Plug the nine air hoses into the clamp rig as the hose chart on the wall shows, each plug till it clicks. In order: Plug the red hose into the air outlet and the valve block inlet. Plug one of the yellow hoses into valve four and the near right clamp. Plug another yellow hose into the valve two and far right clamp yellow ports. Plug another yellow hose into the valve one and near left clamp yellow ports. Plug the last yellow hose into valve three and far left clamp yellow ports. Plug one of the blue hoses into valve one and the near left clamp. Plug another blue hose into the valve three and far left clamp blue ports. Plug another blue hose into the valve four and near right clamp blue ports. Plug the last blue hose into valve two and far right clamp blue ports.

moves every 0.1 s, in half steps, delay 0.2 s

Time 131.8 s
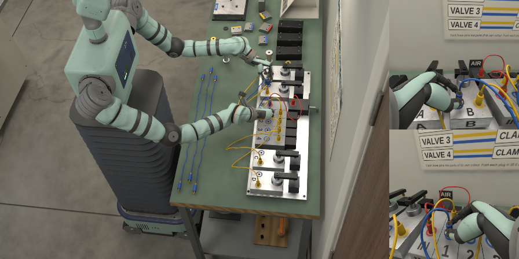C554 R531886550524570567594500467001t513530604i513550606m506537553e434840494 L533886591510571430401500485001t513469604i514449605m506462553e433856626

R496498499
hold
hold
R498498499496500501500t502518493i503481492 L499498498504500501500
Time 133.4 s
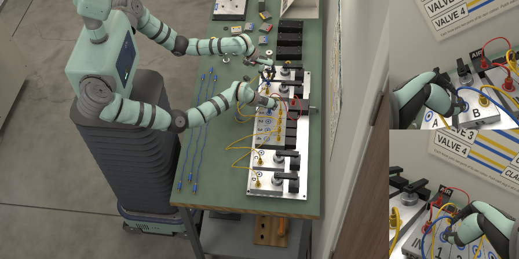C554 R531881550511595530594500467011t513523604i513556605m506536558e442830504 L534881591505595469401500485011t513478604i513444605m506464562e439853624

hold
Rt500502500i500497500m499500502 L498496499502500499500t500498500i500502500
Rt500504500i500495500 Lt500496500i500504500
R499498498t500504500i500495500 L497494497500500500500i500504500
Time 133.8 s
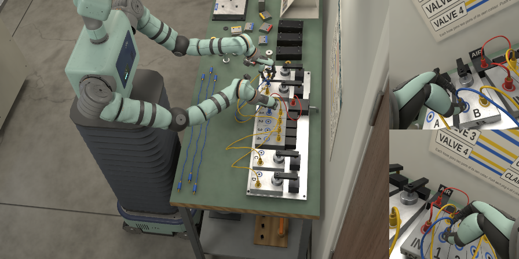C554 R531881550511595529594499467012t513522604i513556605m506537561e442830504 L534881591504595469401500485011t513478604i513444605m506464562e439853624

Rt500504500i500494500 L497496497t500496500i500505500
R499498498t500504500i501495500 Lt500497500i501505500
L498500499t500497500i501505500
R496500499t500504500 L498500499t500497500
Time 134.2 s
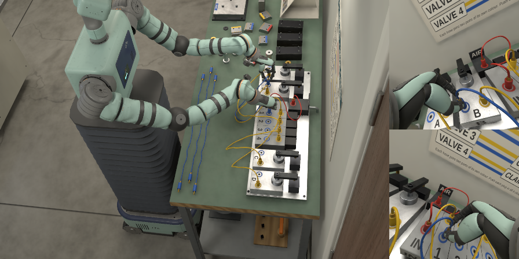C554 R532881550511595529594500467004t513527604i513550606m505537562e442829504 L534880591505595469401500485004t513473604i513449605m506464562e439853624

R496504499t500501500i500497499 L498502499t500497500
R497508497t501505499i501493498m500500499 L498506499t500499500i500503499
R497512497t500507498i501490497m501500497 L498512499t500495498i501506497m500500499
R497518497t500505498i501493498 L498516499m500500497
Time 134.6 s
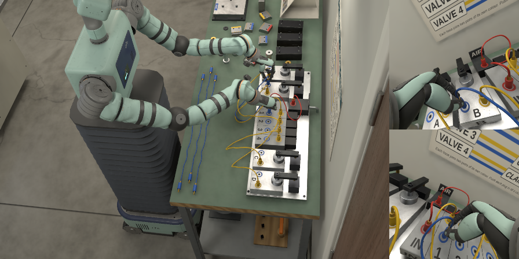C554 R532882550511595529594499467000t513529604i514547605m505537562e442830505 L534881591505595469401500485000t513471604i514453606m506464562e439853624

R497522497499500502500m500500497 L499520502i501505498
R499524496i501495498m500500497 L501524502i500504499m500500497
R501526496 L504526501m500500497
R502530499 L504528501
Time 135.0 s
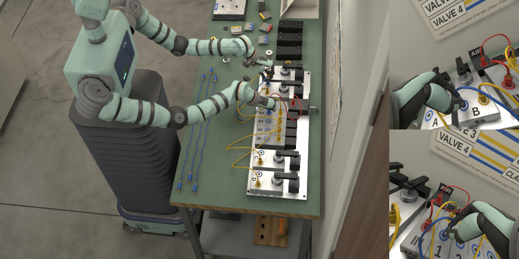C554 R531883550511595530594499467000t514529604i514545605m505537559e442829506 L534882591505595469401501485000t514471604i514454604m506463560e439852624

hold
R499520498 L498518499
R499512498 L498512499
R499506498 L498504499
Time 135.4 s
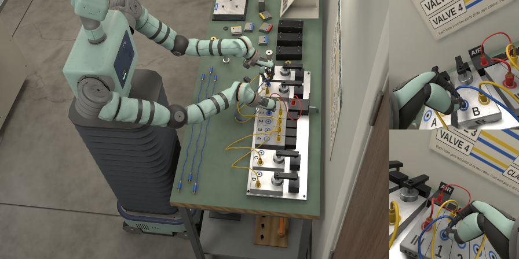C554 R531884550511595530594499467000t514529604i514546605m505537557e443829506 L534884591506595469401501485000t514471604i514454604m506463557e439852624

R498504499
L498504499
hold
hold
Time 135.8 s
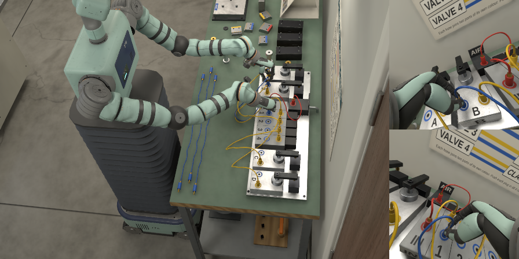C554 R531884550511595529594500467000t514529604i514546605m505537557e442830506 L534883591505595469401500485000t514471604i514454605m506463557e439853624

R496498499 L498498499t500495499i501505499
R496490499t499504499i500496499 L498492499t500496499i501504499
R496490499t500501500i500498500 L498492499t500499500i500501500
R497484497t501499500i500501500 L496486499t500500499i500499500
R494462492496500501500t501499500 L495462505504502499500t500501500i499498500
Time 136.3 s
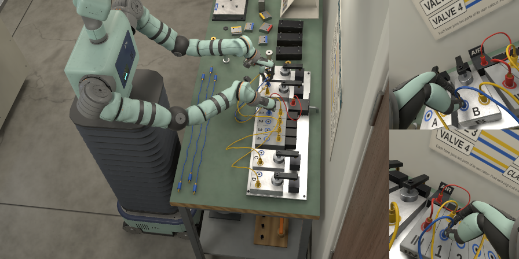C554 R531883550510595529594500467000t513529604i514546605m505537557e442830505 L534883591504595469401500485000t514472604i514454605m506463557e439853624

R489440485491498502500t500498500i500502500 L493438511510504501500t500502500i499497500
R475430471482498504500t499494500i499508500m500500502e504496462 L482428514518504501500t500505500i499493500m500500502
R457430458476496506500t499496500i499508500 L469432517525506500500i499493500
R442448446471496509500t499497500i499507500m500501503 L457448516531508500500t499503500i499494500m500499503
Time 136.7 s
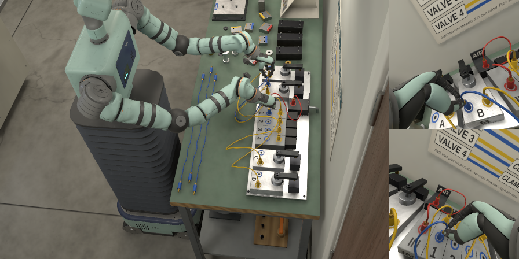C554 R530874548509597524595499468002t514527604i514547605m505537557e442830499 L533874593504597474401501487003t513473604i513452605m506463557e440852624

R432468437466496510500m500500502 L447468513535510501500m500500502
R426484435464494509500m500500502 L441484512537510501500
R422492434464494511500i500501500m500500502 L441492512537510501500m500500502
R422496434464496511500 L439498511537510501500i500499500
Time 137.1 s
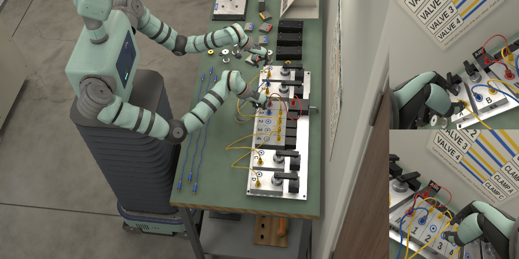C554 R517865535503600502596497471010t513523604i513555605m505537560e438835489 L524865597504600497400504493010t513477604i513446605m506463560e437854625

R423502432464496509500e463530466 L439502513537508501500e470514513
R421508432466496510500m500500501e458530462 L439506513535508501500e467514516
R421512432468496510500e452534463 L439512513531508502500e462516517
R421516432471496509500e446534463 L438516515529508501500e460516518
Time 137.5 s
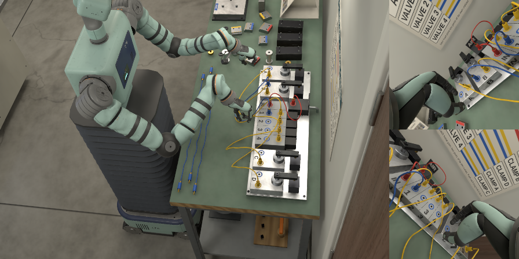C554 R500865519498597477597496476010t513523604i513556605m506537562e429843480 L511865601505597524400505501010t512477604i513445605m506463562e430858628

R421520432473498509500e442530460 L438518517529506501500e459514522
R423522430473498507500 L440522517526506503500
R423526430475498508500 L441526520522506502500
R423530430478498507500 L443528520520504501500
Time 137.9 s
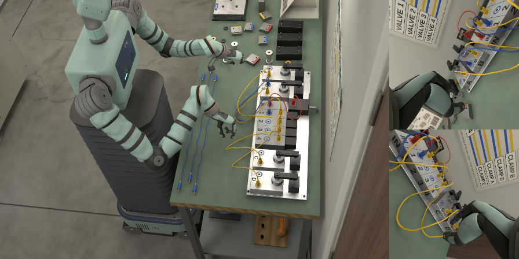C554 R483868504494590457598497479010t513523604i513556605m506537562e416849470 L498869606507590544400504508011t512477604i513444605m506463562e420861633

R425532431480498507500e437498440 L444532518520504501500
R427536431480498507500e440488439 L444534518518504501500
R428538434482498506500e441482441 L445536519518504501500
R437538442484500506500e449480449 L452536518516504500500
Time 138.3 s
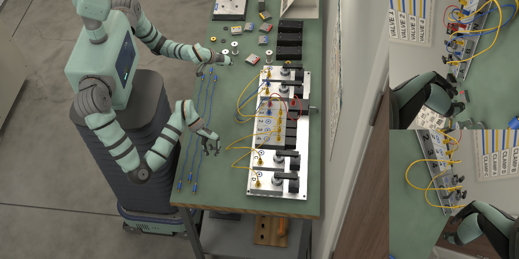C554 R467875488491582443598498482010t513523604i513556605m506537562e401849457 L486875610509582557401503512011t512477604i513444605m506463562e410862641

R445538450486500505500 L459538516514504502500
R458542462487500503500 L468542512512504501500
R470548473489500503500 L477546508510502501500
R483550485493498504500 L488550505508500500500e499496512
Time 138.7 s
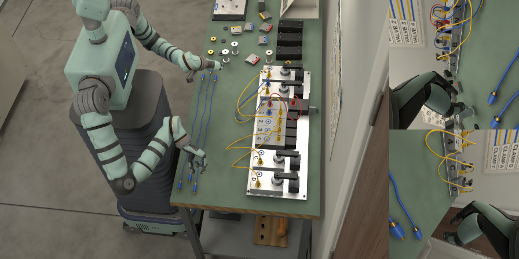C554 R453884476489575434599499483010t513523604i513556605m506537562e392845448 L476884614511574566401501516011t512477604i513444605m506463562e403860647

R495546497495498503500 L495548503
R500528500 L499528502502502501500
hold
hold
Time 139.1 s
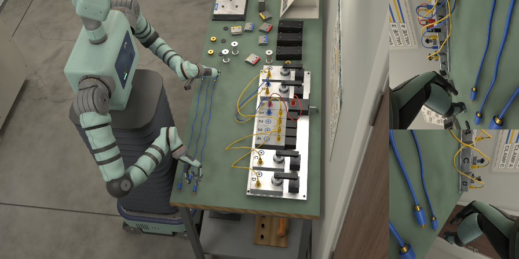C554 R451894473488570430599500484010t513523604i513556605m506537562e391845448 L474894615512571570401500516011t512477604i513444605m506463562e403860649

hold
hold
hold
R501498502
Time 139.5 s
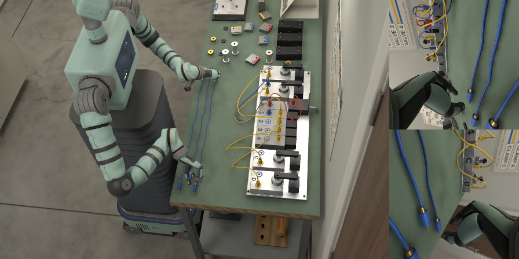C554 R451895473488571430599500484010t513523604i513556605m506537562e391845448 L474895615512571570401500517011t512477604i513444605m506463562e403860649

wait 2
R498496501
hold
R498500501 L500498500
R498508499e506496500 L499508502
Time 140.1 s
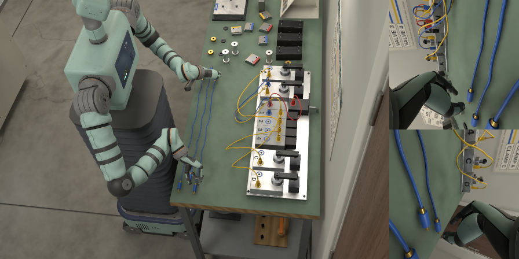C554 R451895474488571430599500484010t513523604i513556605m506537562e391845448 L474895615512571570401500517011t512477604i513444605m506463562e403860649

R498518499e508496500 L499520502
R500522500501500498500 L499524502498502499500
R499522502 L498522501
R498518501 L498518501
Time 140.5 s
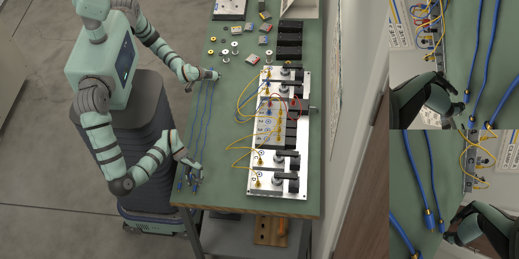C554 R451899473489571430599500484010t513523604i513556605m506537562e393845449 L474899615513571570402500518011t512477604i513444605m506463562e403859649

R498514499t500502500i500498500 L500514500t500499500i500501500
R500508500t500504500i500496500 L500508500t500496500i500504500
R500502500 L498504499
R498500501t500504500i500496500 Li500504500
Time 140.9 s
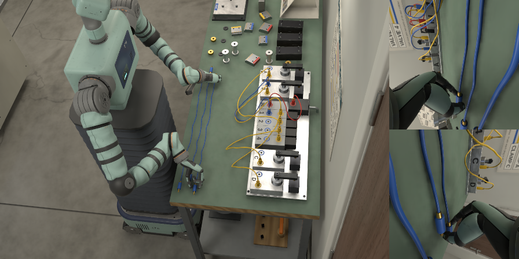C554 R451902473489571430599499484008t512524604i513554605m506537562e393846450 L474902615513571569402500518009t513476604i513445605m506463562e403859649

Rt500504500i500495500 Lt501497500i501504500
Ri501495500 Li501505500
Rt501504500i501493499 Lt500497501i501506500
Rt501501500i501495499 Lt500501501i501507500
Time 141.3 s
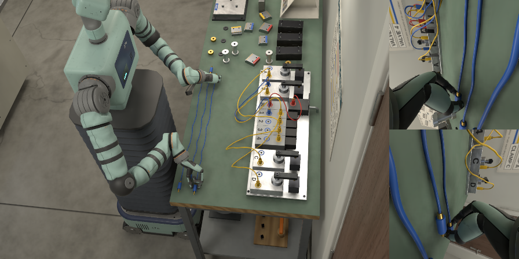C554 R451902474489571430599499484004t512528604i513553606m506537562e393846450 L474902615513571569402501518005t513472604i513447606m506463562e403859649

R498498499t501505498i501491497m500500499 Lt501498499i501505498
R498492501t501510497i502488496m500500497 L498492499t501494498i501508497m500500499
R499482504i502488496 L497482497t501489496i502512495m500500497
R500468506t501508498i501493498m500500497 L497470495t501490497i502508497
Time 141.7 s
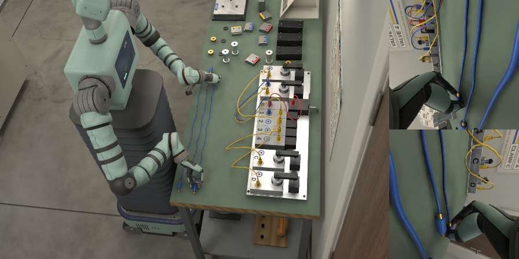C554 R451902474489571430599499484003t513528604i513550606m506537561e393846450 L474902615513571569402500518004t513473604i513450606m506463562e403859649

R500460508t501505499i501496499m500500497 L497462495t501494498i501504498m500500497
R498460506e501498498 L498458493t500496499i500503499m500500497
R498464506t501506498i501494498m500500497 L498464493t500496499i500504499
R499478504t500505498i500495498 L499478498t500494498i500506498m500500497
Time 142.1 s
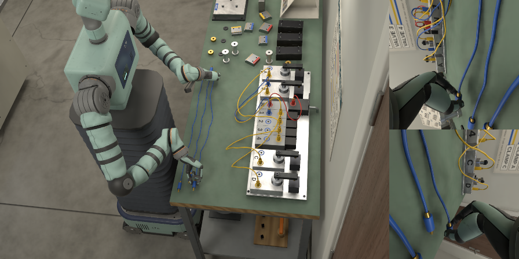C554 R451895475489571431599500484003t513528605i513550606m506537558e392846449 L474895614513571569402500518003t513472604i513450605m506463558e402860648

R499492502 Lt501496499i501504499
Lm500500499
hold
Lt500496499
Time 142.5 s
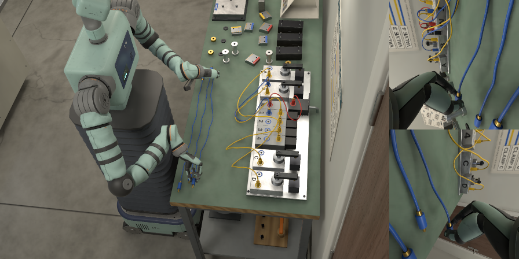C554 R451892476489571430599500484003t512528604i513550605m506537556e392846449 L474892613513571569402500518004t513472604i513450605m506463555e402860647

R505488505504500499500 L504488499496500501500e507498504
R517472513513500497500 L514474502487498501500e513496505
R532458521520502495500 L526458503479496501500
R542444528527504493500 L538444506471494499500
R549436534533504492500e529492501 L542436507465494499500
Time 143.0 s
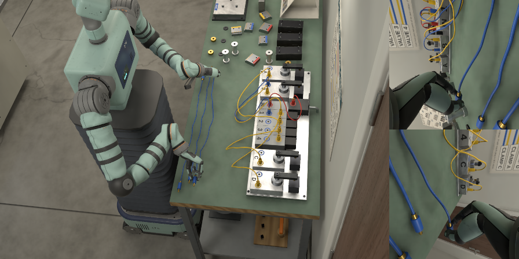C554 R454889478490576435599499484003t512528604i513550605m506537556e394845449 L476889613512575565401501517004t513472604i514449605m506463555e404860648

R549434534536502491500e533488500 L542434507465494499500t500495499i500505499
R549434534536502491500e532490504 L544434505465494499500t500494498i500506498
R549436534534502490500e535492509 L542436505465494499500t501493498i501507498m500500499
R551436534534504490500e539490510 L544436505465494499500t501496499i501504499
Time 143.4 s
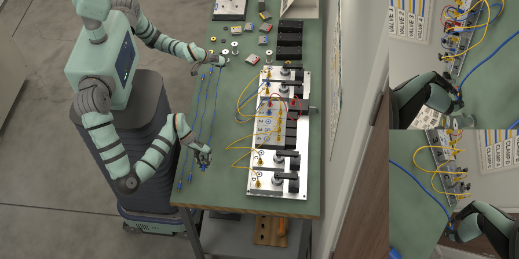C554 R465876485494590456598498481003t512528604i513550605m506537556e400844450 L486876614509589544401504512004t513472604i513450606m506463555e409860646

R553440535536504491500e538490512 L544442507465494499500t501495499
R555446535536502491500t501506499 L546446508465494499500t500496499m500500501
R556452539536502491500t501507498i501494498 L548450506463494499500e546488491
R560456540534504490500t501508498i501493498m500500499 L552458507465494499500
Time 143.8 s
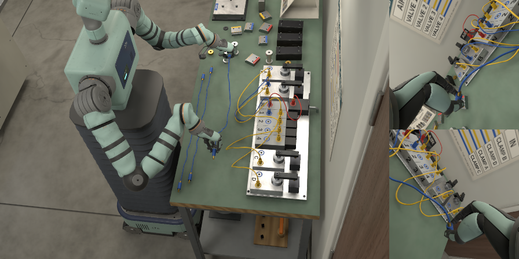C554 R477864493499598481597497477003t512528604i513550605m506537556e409841453 L496864614507598518400506506004t513472604i513449606m506463555e418859642

R563462543534504490500t501509497i501492498m500500498 L554464508465494499500
R566468546536502491500t501510497i501491497 L556468506463494499500
R570476547536502489500t501511497i502490497 L558476507465494499500t501494498i501506498
R574484550534504488500m500501499 L561484505465494499500t501493498i501507498m500500499
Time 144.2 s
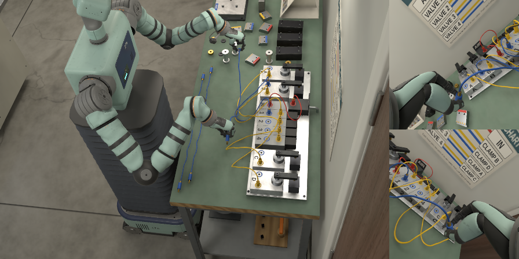C554 R492855504505600507596497474003t513529604i513550605m506537554e418840459 L508855614506599491400506500004t513472604i513449606m506463556e427856641

R577492553534504490500 L564492507465494499500t501492497i501508497m500500498
R581500554536502491500 L564500507465494499500t501491497i501509497
R581504554536504489500 L565504505465494499500t501490497i501510497m500500498
R576514551534504488500 L563516504466492497500
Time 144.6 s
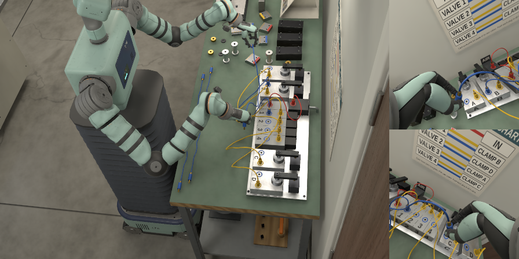C554 R509852516512594533596498471003t513529604i514551606m506538553e426839468 L522852615506593465400505494003t513472604i514450605m506463555e435852639

R568532547534504488500 L557532504466492497500
R549554534530504489500 L540554504471494499500
R521578514523502492500 L516578502478496498500
R501590502519502492500 L502588501482496497500e485516478
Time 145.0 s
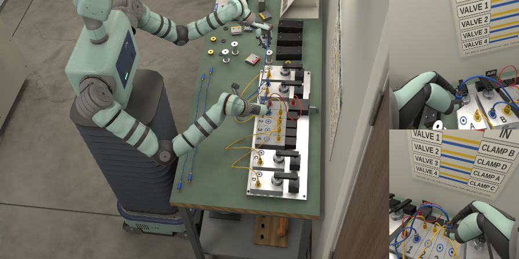C554 R526857528519581555595500468003t512529604i514551606m506538553e431840478 L536858615508581442401502489003t513471604i513450606m506463553e440849636

R495586497514502493500 L496584499488496499500
R495572495511502497500 L494570498492496500500
R497554497507502498500 L498552501494498500500
R497532497t502508497i501491497 L501532502
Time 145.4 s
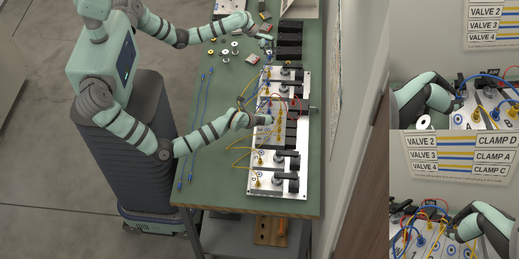C554 R528875529522572565595500467003t512529604i514551606m506538553e427845481 L538875615510572432401500486003t513471604i513450606m506463553e437852633

R496512499t502505498i500494498 L500512500
Rt502504499i500495499m500499501 Lt501492498i501508497
Rm500499502 Lt501496499i501505498
Rt501505499 Lt501497499i501504499m500500501
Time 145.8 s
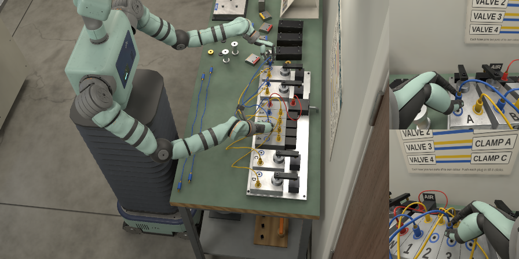C554 R528882529523571567594500467003t513529604i513551606m506538553e426846482 L538882616510571430401500486003t513471604i513450606m506463553e438852633

Rm500500502 Lt501496499m499500502
hold
R499496498 Lm500500502
hold
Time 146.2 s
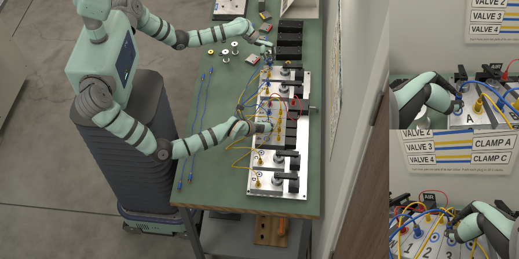C554 R528881529523571566594500467003t513528604i513551606m506537555e426846482 L538882616510571430401500486004t513472604i513449606m505463554e438852633

Rt500505499i501493498
R496496499
hold
hold
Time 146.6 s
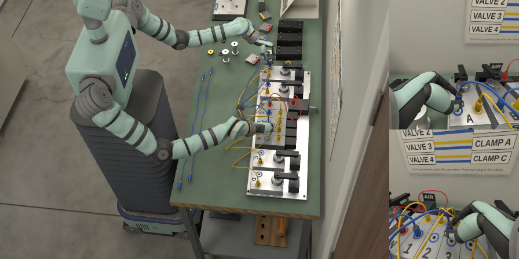C554 R528881529523571566594500467003t513528605i513550606m506537556e426846481 L538882616510571430401500486004t513472604i513449606m506463556e438852633

hold
hold
hold
hold
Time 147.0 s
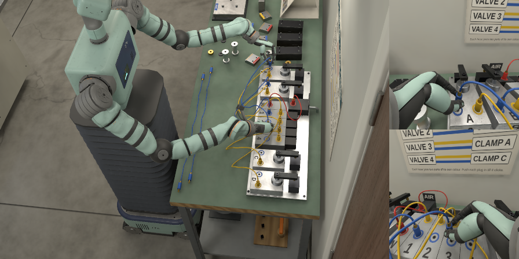C554 R528881529523571566594500467003t513528605i513550606m506537556e426846481 L538882616510571430401500486004t513472604i513449606m506463556e438852633

hold
R494502498 L496500499
R494506498 L495502497
R494504498 L495502497
R496504499 L496502499
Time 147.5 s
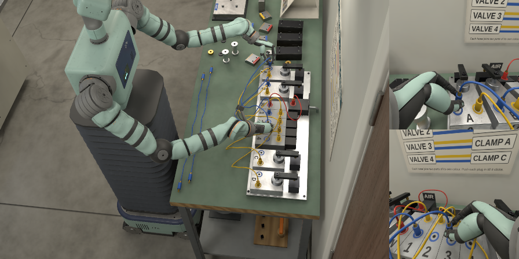C554 R527882528524571566594500467003t513528605i513550606m506537556e425846481 L538882615510571430401500486004t513472604i513449606m506463556e438852632

R499504498 L496504499
R498502499 L498504499
R497502497 L498502499
R497504497 L498502501
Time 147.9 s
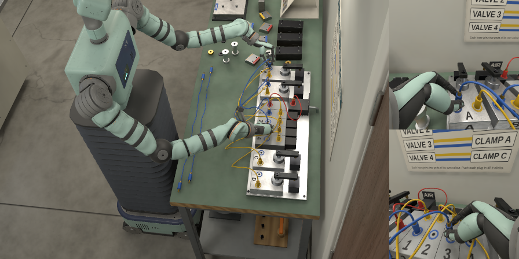C554 R527884528523571566594500467003t513528605i513550606m506537556e425846482 L538884615510571430401500486004t513472604i514449606m506463556e437852632

R497502497
Lt500495498i500505498
Rt500507498i501492498 Lt500496499i500504499
Rt500508497i501491497m500500499
